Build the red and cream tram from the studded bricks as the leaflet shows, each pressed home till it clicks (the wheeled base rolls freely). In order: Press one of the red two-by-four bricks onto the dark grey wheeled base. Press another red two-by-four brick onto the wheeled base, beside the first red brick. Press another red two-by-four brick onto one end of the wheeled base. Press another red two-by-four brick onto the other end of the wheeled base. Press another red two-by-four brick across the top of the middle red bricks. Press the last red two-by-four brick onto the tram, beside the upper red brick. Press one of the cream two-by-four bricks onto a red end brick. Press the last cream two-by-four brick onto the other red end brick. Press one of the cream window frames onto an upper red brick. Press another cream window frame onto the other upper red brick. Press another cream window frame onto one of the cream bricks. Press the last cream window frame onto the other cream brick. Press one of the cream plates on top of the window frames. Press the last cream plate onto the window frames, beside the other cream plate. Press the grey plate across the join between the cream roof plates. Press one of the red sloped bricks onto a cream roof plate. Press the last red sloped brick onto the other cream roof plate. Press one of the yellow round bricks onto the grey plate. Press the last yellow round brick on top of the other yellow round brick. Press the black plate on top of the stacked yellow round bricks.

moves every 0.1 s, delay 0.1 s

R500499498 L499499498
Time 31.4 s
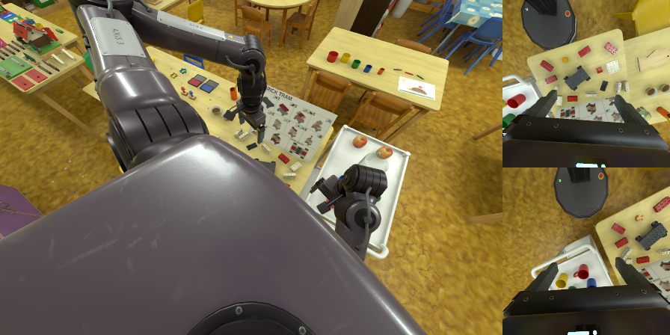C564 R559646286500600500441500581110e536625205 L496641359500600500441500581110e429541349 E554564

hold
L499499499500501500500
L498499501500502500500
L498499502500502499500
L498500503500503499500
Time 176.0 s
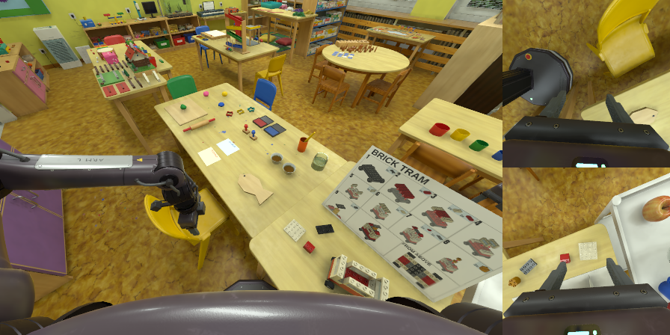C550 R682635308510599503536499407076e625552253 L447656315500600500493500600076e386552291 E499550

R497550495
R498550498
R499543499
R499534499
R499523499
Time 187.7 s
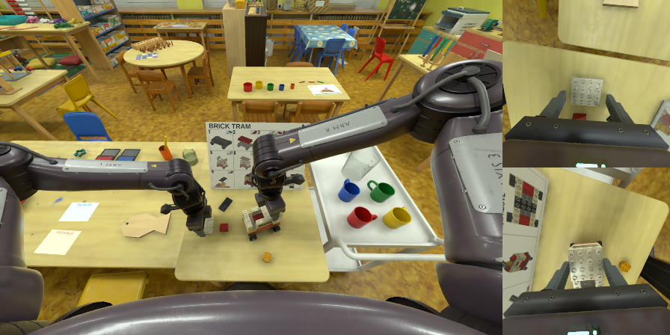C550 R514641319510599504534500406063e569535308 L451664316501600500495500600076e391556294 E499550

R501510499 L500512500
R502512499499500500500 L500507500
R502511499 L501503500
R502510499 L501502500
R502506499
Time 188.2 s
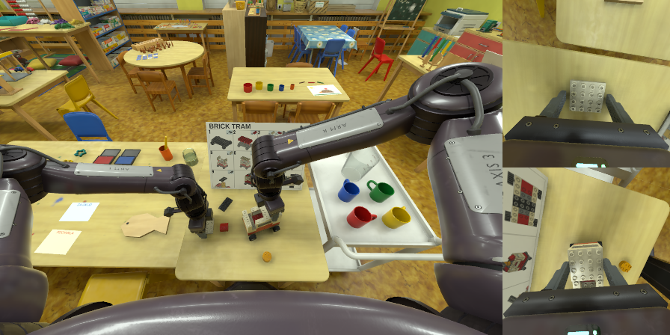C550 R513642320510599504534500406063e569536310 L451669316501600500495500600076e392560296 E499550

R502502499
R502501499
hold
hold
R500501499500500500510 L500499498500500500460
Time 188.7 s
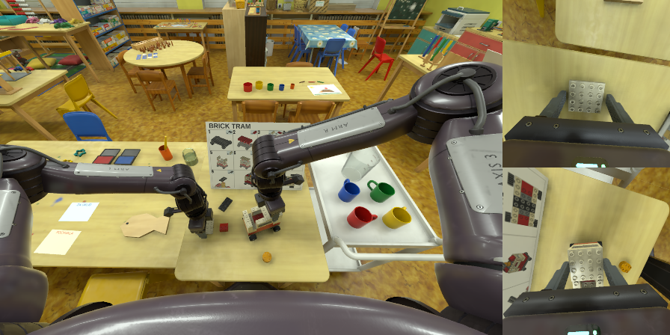C550 R514642319511599504534500406063e569536309 L451669316500600500495500600076e392560295 E499550

L501499498500500500460
L501499499500500501460
L501499500500500501460e504497504
R501501499 L500500500500500500490
L500500499500500500490
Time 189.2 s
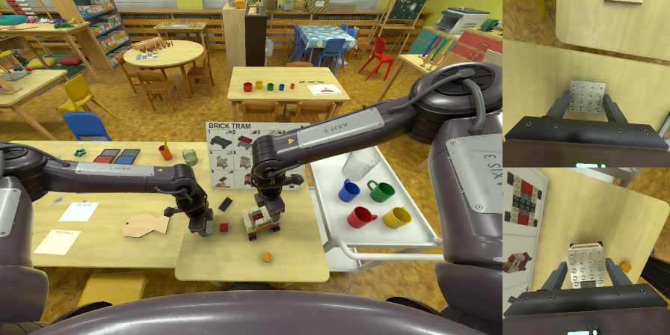C551 R513642319511599504534500406073e569536309 L451669316500600500495500600063e393559296 E499550

R501498499 L501499499500500500490
R501493499e499494499 L502493498
R503488499 L505485499500499500500
R513483499500501501500 L513475499500497500500
R525481500500503502500 L522467498500495500500
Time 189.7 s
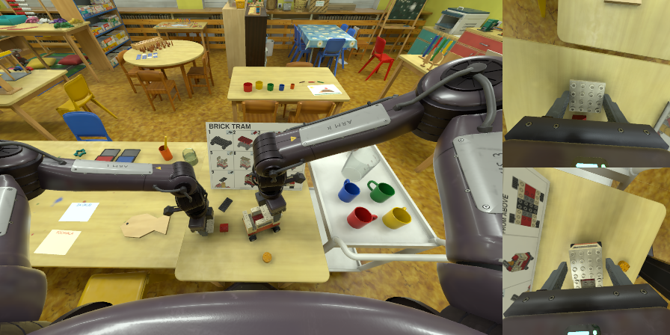C551 R515639319511599503534500406073e570534308 L453665316500600500494500600063e393557295 E499550

R538485501499503502500 L529460499500494500500
R547492501499504502500 L532457499500494501500
R549496501499504503500e546499474 L533457498500493501500e523478514
R549497501499504503500e544500470 L535460498500492500500e529468514
R548497501500505503500e541504469 L540468497500492500500e538464514
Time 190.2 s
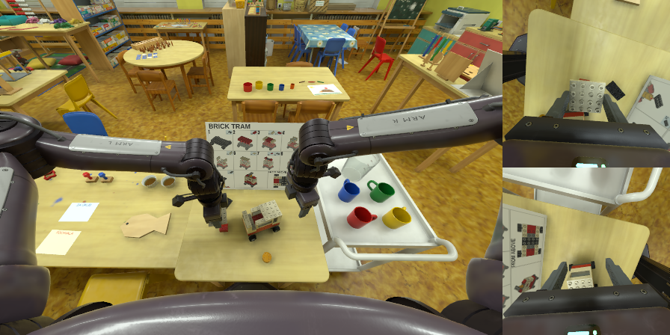C551 R537633320506600501527500404073e592531297 L469643315500600501482499598063e400548301 E499550

R548497501500505502500 L545477497500493500500e542475515
R545497502499504502500 L547488498500493500500e543493515
R539497502499503502500 L545498498500494499500e543498512
R531499501500503501500 L535507498500495499500e538496508
R523500499500502501500 L524511499500496499500e529501505
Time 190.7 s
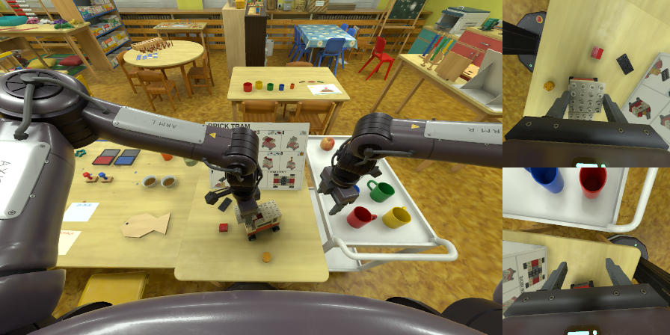C551 R562632321500600500519500402073e613535276 L494636314500600500468500595063e427537309 E499550

R514501500 L512512499
R507503500 L503511499
R502502500500501499500
hold
R499499499500500500500
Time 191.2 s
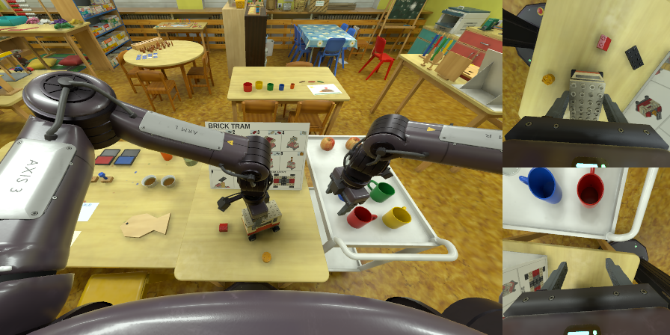C551 R567633321500600500518500402073e615536273 L498640314501600500467500594063e431539310 E499550

hold
L499500499
hold
R498499499 L498500499
R497499499 L497500499
hold
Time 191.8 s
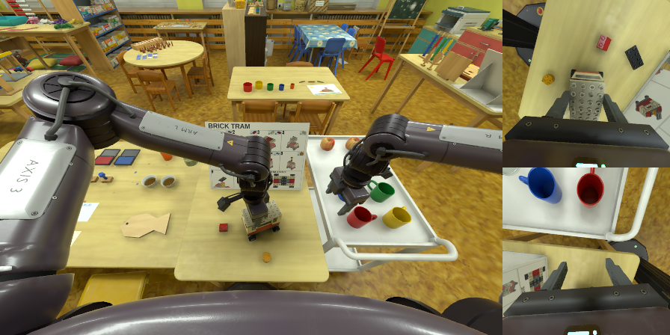C551 R567633321500600500518500402073e615536273 L498640314501600500467500594063e431539310 E499550

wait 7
L500499499
hold
hold
hold
hold
hold
hold
L499500499500500501500
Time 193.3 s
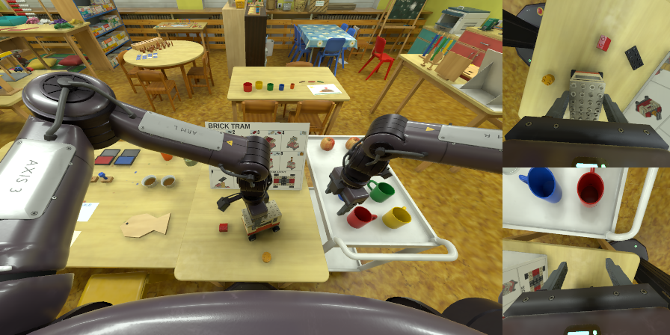C551 R567633321500600500518500402073e615536273 L498640314501600500467500594063e430539310 E499550

L499502499
hold
L500500499
hold
L500500499
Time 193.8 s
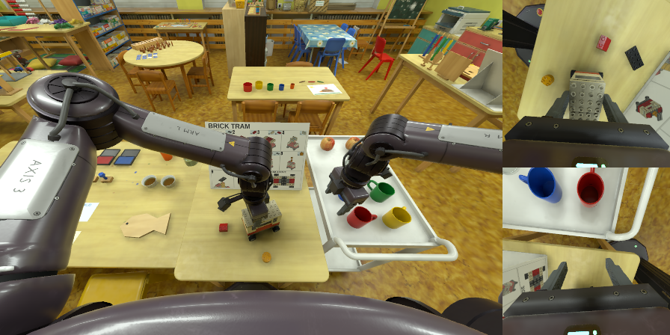C551 R567633321500600500518500402073e615536273 L498641314500600500467500594063e431539310 E499550

L499501499
L499503499
L499505499
L498508499
L498511498
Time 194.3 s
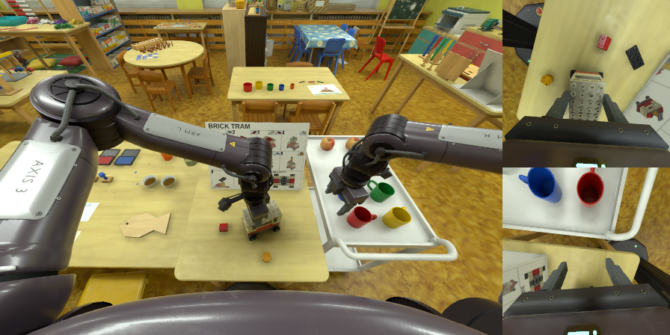C550 R567633322500600500518500402073e615536274 L498641314500600500467500594063e432540311 E499550

L498513498
L498511499
hold
L497506498
L497502498
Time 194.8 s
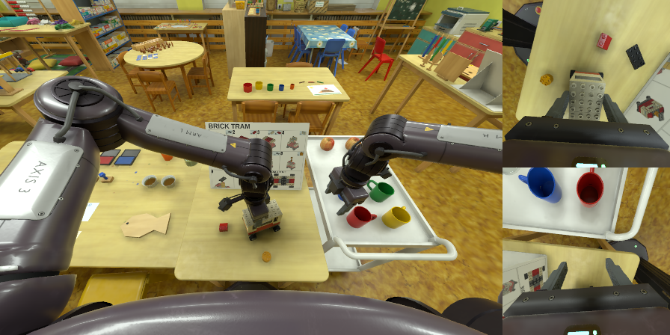C550 R567633322500600500518500402073e615536274 L498642315500600501467499594063e432541311 E499550

L497501498
hold
hold
hold
hold
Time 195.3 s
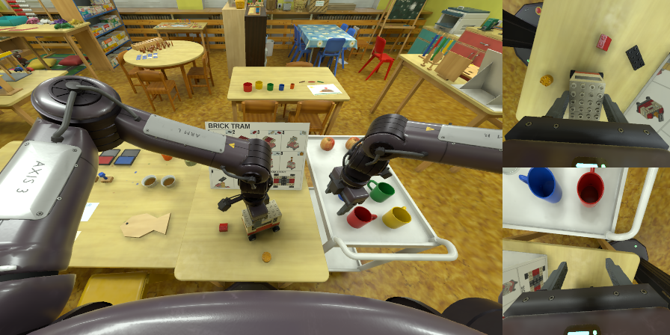C550 R567633322500600500518500402073e615536273 L498642314500600501467499594063e431540311 E499550

hold
L499501499500500500510
hold
hold
hold
hold
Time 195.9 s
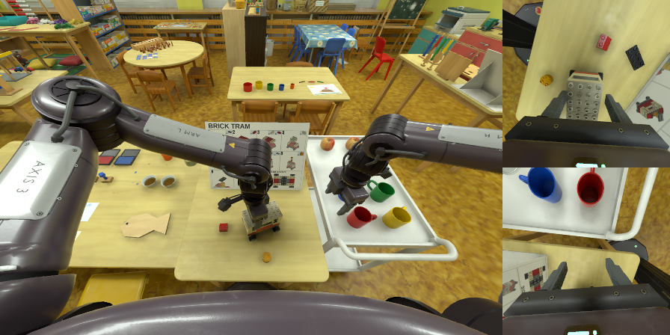C550 R567633322500600500518500402073e615536273 L498642314500600501467499594073e431540311 E499550

L497497498
L494490498
L482487498500501501500
L467489497500502501500e473488493
L456492496500503500500e462490489
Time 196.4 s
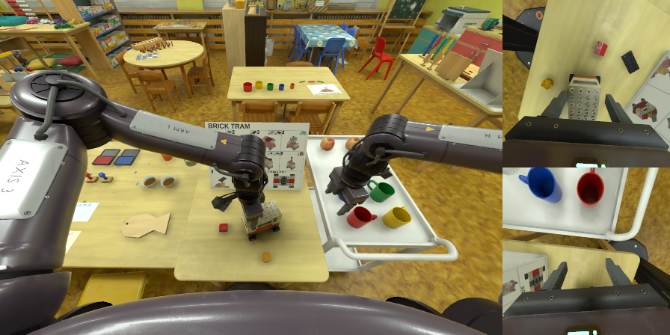C551 R567633321500600500518500402073e615536273 L490638313499600501468499595073e424537309 E499550

L450494495499503500500e456493485
L447497495499503501500e455495481
L447498495500504501500e455496477
L448499495500504501500e456498474
L448500495500504501500e457501471
